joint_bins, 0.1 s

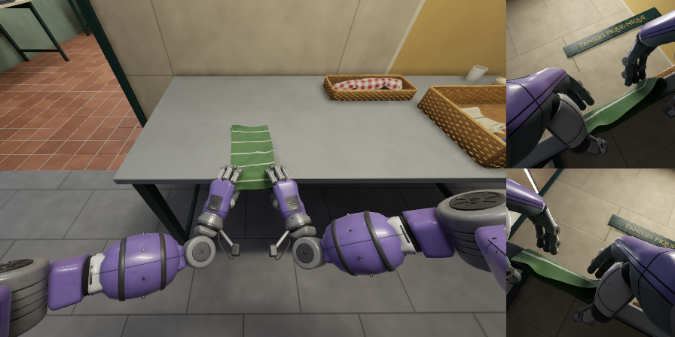R joints 88 34 -122 98 -60 -79 135, 534 -51 -9, 81 30 -50, 50 10 86, 60, tips 15 10 124, 21 84 125, 4 85 125, -12 85 121. L joints 63 38 -86 98 -74 -59 125, 535 48 -8, 82 -29 -50, -50 9 -86, 59, tips 15 -9 125, 21 -84 126, 4 -84 125, -13 -85 122. Torso joints 388. Base. Head 0 49. Camera 178 0 465, 66 0 -75, 0 -100 0

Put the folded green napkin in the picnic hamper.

128 127 129 125 129 130 130 159 128 128 128 128 128 128 128 128 128 128 128 128 129 127 129 125 128 130 130 159 128 128 128 128 128 128 128 128 128 128 128 128 128 128 128 128 128 128
